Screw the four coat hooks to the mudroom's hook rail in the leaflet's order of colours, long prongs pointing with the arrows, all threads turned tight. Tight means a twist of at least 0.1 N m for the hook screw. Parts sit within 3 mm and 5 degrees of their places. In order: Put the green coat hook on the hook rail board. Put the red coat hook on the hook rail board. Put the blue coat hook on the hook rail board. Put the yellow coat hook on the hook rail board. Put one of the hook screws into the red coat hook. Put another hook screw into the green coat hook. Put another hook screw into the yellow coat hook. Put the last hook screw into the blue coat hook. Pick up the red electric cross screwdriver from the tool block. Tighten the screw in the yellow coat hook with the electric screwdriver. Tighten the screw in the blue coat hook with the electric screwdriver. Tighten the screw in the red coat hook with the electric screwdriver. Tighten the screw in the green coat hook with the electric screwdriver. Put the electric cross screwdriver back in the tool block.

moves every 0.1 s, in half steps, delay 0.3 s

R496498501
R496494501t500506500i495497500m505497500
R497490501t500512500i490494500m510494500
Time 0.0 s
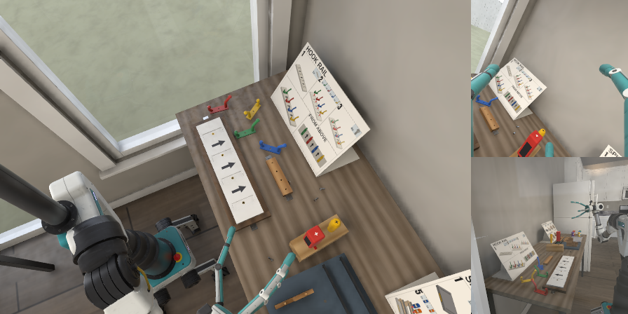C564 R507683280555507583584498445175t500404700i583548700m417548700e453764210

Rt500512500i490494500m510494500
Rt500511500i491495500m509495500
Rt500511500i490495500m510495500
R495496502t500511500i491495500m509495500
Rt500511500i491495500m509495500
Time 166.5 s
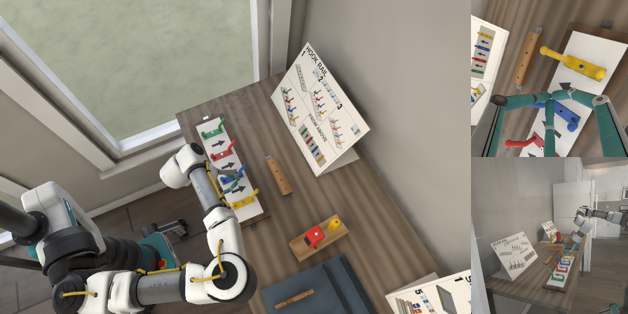C564 R480769362556580522423560477004t500495699i509506699m493505699e484685277

R495540502
R497524501
hold
hold
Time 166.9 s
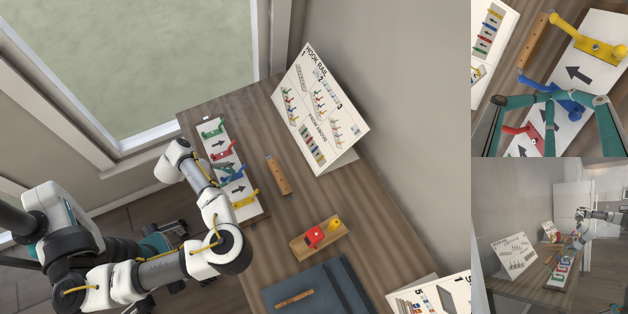C564 R477778368560577524429564471004t500495699i508506699m493505699e483688284

hold
R498504499
R498510499
R498512499
R498510499
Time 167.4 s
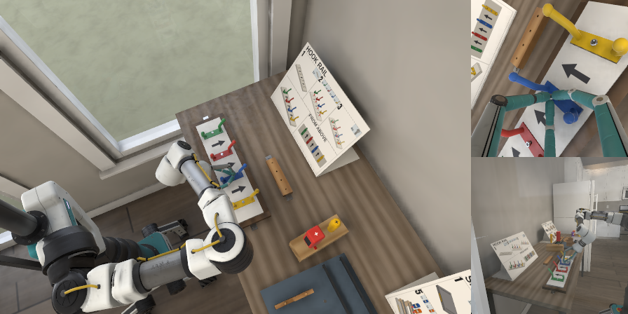C564 R477781368560577524429564471004t500495699i508506699m493505699e483691285

R497506501
R496508501501500498500
R492508497504500489500
R489510496509500476500
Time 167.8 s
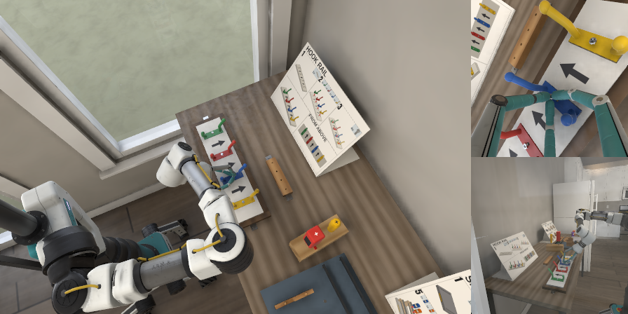C564 R477783368560576524429564471004t500494699i508506699m493505699e483692285

R485512495513500464500m502498499
R483514494516500461500e481524565
R484514496516498461500e472516577
R487514495515498463500i496501500m500497500e469508580
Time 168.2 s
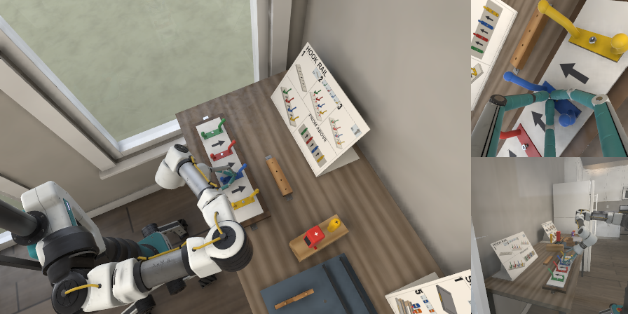C564 R477784368566570526435572473004t500492700i508503698m494505699e482694290

R490510499511500474500e476504560
Re487506529
Ri496503500
hold
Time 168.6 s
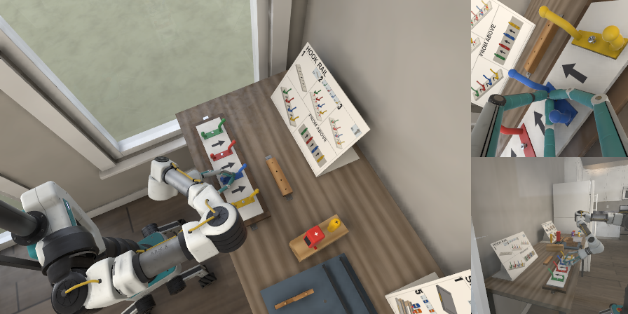C564 R476784367579552532452585480004t500490701i508502698m494503699e479696301

hold
R496498499e499490502
R498492499497500503500e498476499
R502484501491500520500e510454465
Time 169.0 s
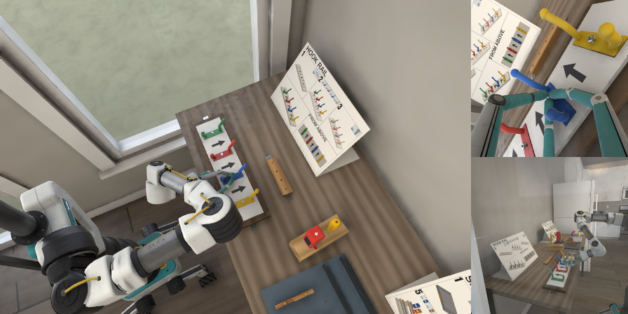C564 R476784367582546534457589483005t500490701i509502698m493503699e477696305

R509476505482500538500
R513472507479500552500
R514474507479500554500t500506498i497497499m503498498
R508480507486498540500
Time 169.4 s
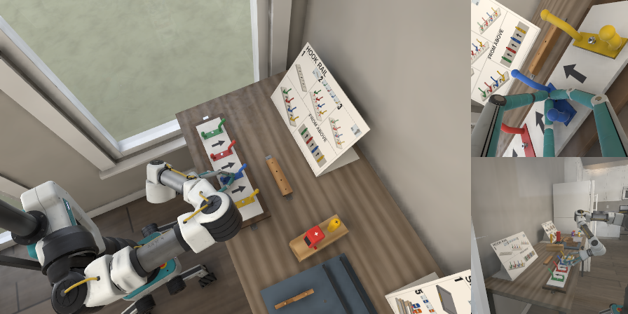C564 R476783367580550532454587481004t500492700i508504699m492503699e477692304

R502488505494498521500
Rt500504498i496495498m504499499
hold
hold
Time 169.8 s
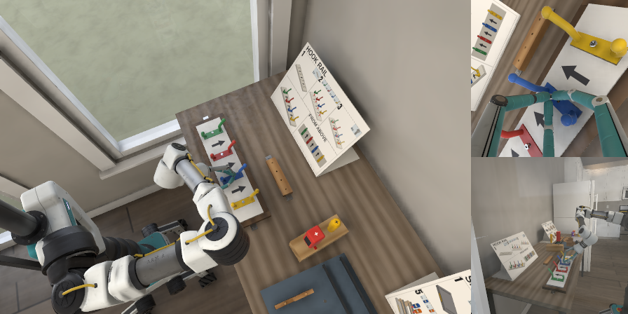C564 R478781367562575524431567471004t500495699i508506700m492503699e481684288

R497504503
R496510505
R496514505498502499500
R497510503i496495498m504500499
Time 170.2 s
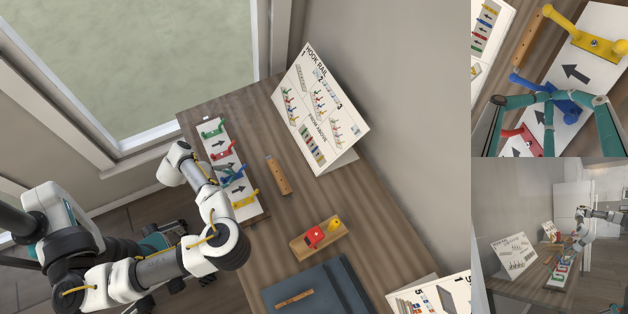C564 R477781368559577525429564471003t500494699i508506700m492503699e482684287

R497508501
R496508499501500496500e501502503
R495510496505500487500e495504520
R489510494509500476500
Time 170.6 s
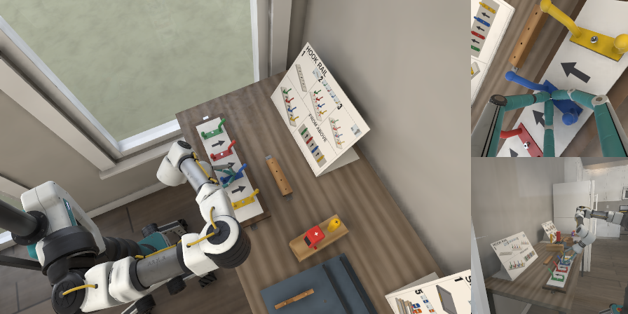C564 R477783369560577524429564471004t500494699i509505699m492503699e481686288

R485510495513500464500i497500499m501498499
R483512494516500461500
R484514496516500461500
R486514497515500463500m500498500
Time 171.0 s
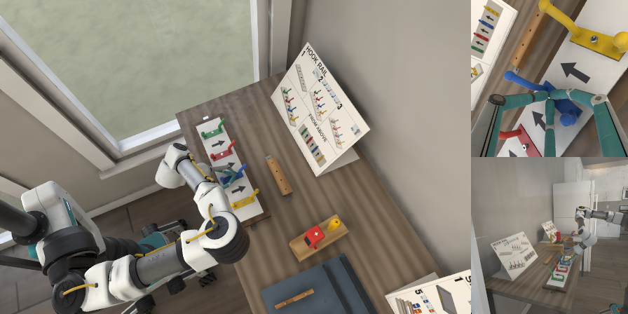C564 R477784368565572526434570473004t500491700i508503699m494505699e481686292

R488512498509500474500
R492508497505500487500
Ri498502501m500498500
hold
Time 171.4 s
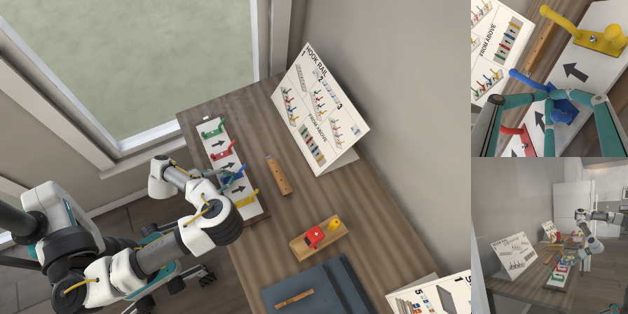C564 R476784368579552532452585480004t500490700i508502698m494503698e477692304

hold
R498498499e501492498
R498494499499500504500e503486492
R504484499491500520500e516466457
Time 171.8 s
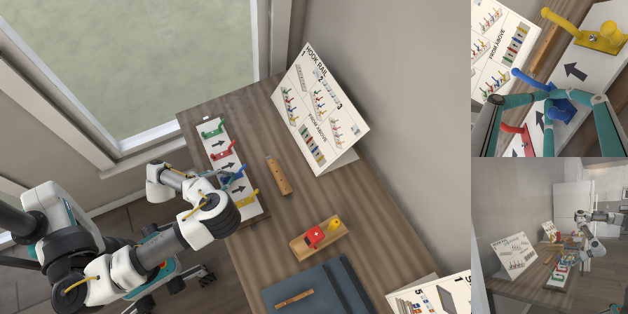C564 R476784368582546533457589482005t500490700i508502699m493502699e476694307

R508478501484500539500e530448417
R514472503479500552500i497499499m502499499e534442393
R513474505480500555500i496496498m503499499e529456396
R508480507486500540500e516472431
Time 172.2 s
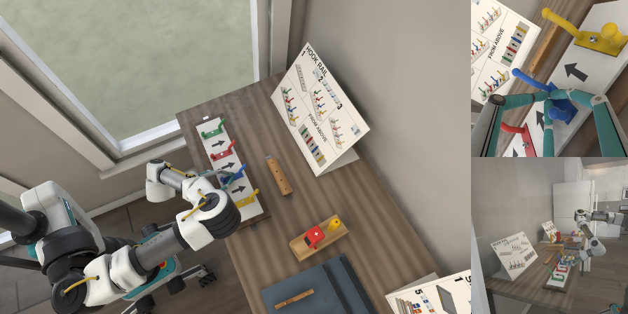C564 R476783368581550532454587481004t500492700i508504699m492502699e476692305

Re508490465
hold
Rm504500499
R497496501
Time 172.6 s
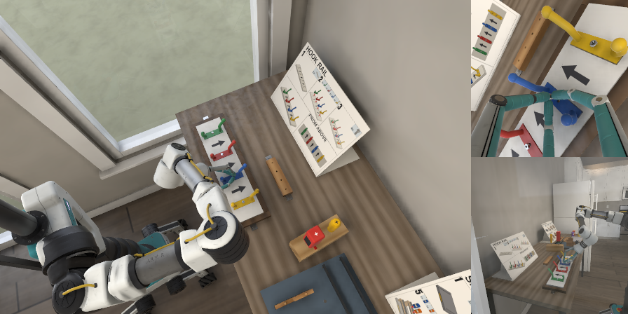C564 R478781368562574524431567472004t500494699i509506700m492503699e481684289

hold
R498502499502500501500
R501508498
R501512496
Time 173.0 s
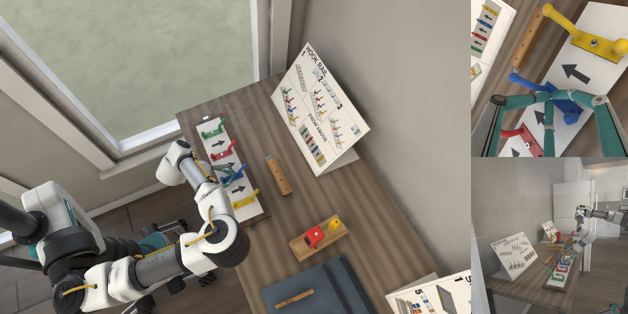C564 R477781368560576524429564471004t500494699i509506700m492504699e481683288

R499510497
R498508499
R496508501501500498500
R494508498504500489500
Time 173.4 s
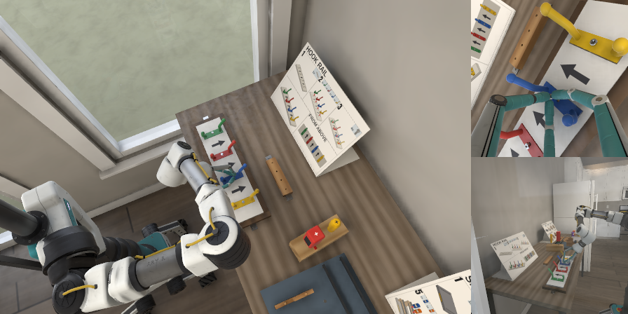C564 R478782368560577524429564471004t500494699i509505700m492504699e482685287

R489510496509500476500
R485512495513500464500e485520560
R483514494514500460500e477528575
R484514496516500461500i496499499m501499499
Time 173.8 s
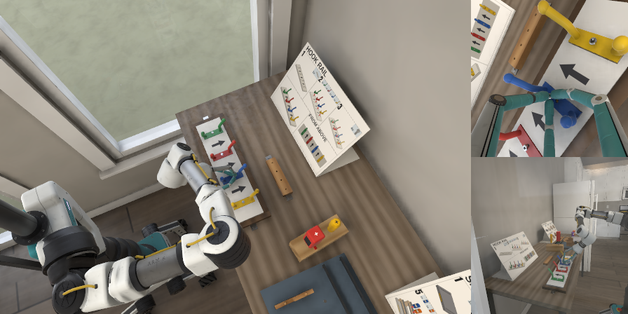C564 R478783368561575525430566472004t500493699i509503699m493504699e481685288

R486514497515500463500
R490510499511500474500
Ri496502499m500498500
Rm502498500
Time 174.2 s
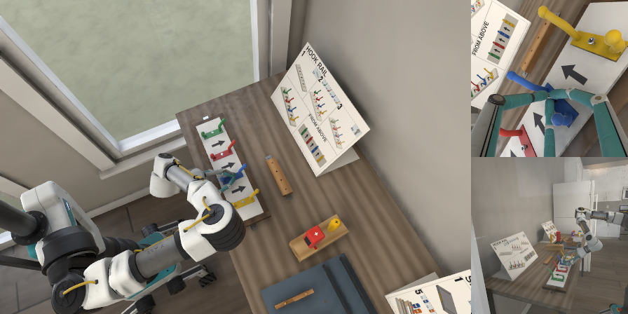C564 R477784367576557531447582478004t500491700i509502699m494504699e478689300

hold
R496504499
hold
R496500499i496503500m502498499
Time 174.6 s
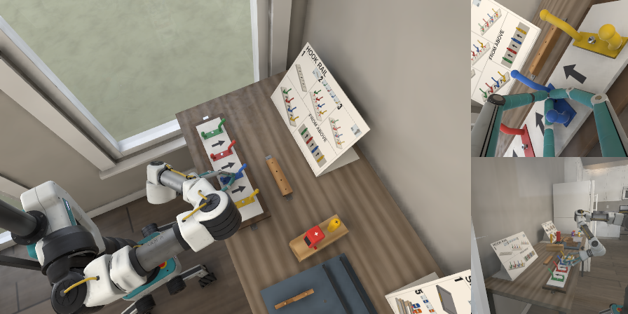C564 R476784367582547534457588483005t500491700i509502698m493503699e476693306

R497494501497500503500
R503484503491500520500
R506476506484500539500m503497498
R512472508479500552500e529440400
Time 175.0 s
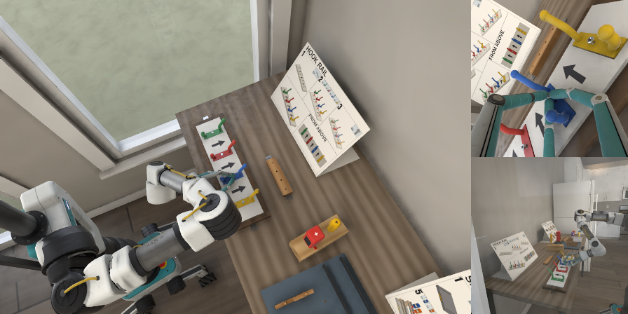C564 R476784367582547533457588483004t500491700i509503699m494503699e476693306

R512474508479500554500t500504499i495498499e524450404
R507480509486498540500
Ri496496498m505498498
hold
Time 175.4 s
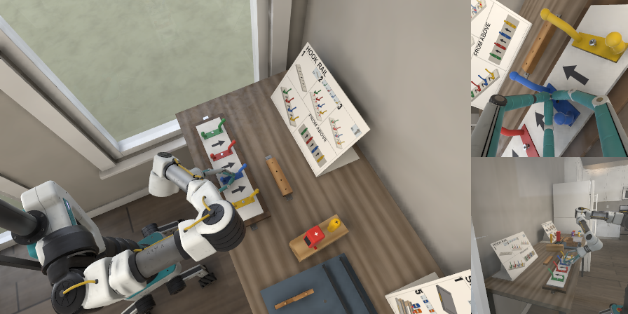C564 R477782367572563528441577476004t500494699i508507699m492503699e479687296

hold
hold
R496502499500502500500
R496508499
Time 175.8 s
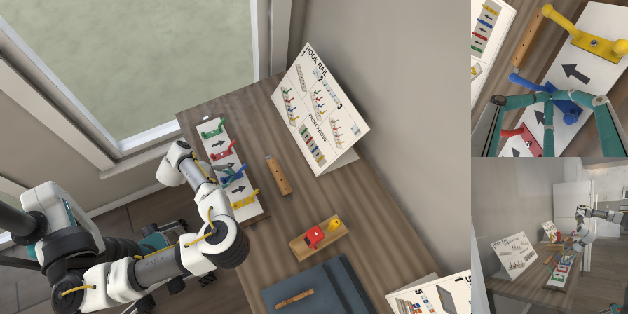C564 R477781368560577524429564471003t500494699i508506700m493503699e481683288

R496512499t500503499m506498498
R496510501
R497508501
R496506501501500498500
